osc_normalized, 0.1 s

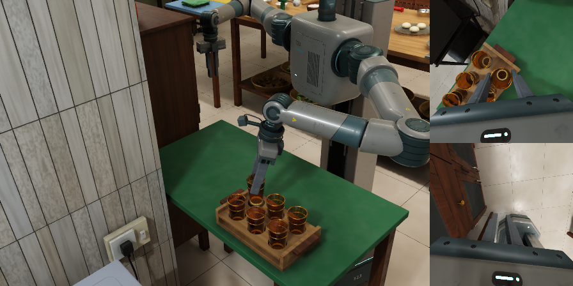R 291 -509 868, 0 0 -100, -100 1 0, 22. L 550 338 870, 22 -13 -97, -48 -88 0, 55. Base. Camera 1051 1236 1648, -33 -78 -52, -90 43 -7

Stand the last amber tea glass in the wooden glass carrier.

[0.000, 0.000, 0.000, 0.000, 0.000, 0.000, 0.66, -0.001, -0.001, -0.015, 0.000, 0.000, 0.000, 0.17, 0.000, 0.000, 0.000]
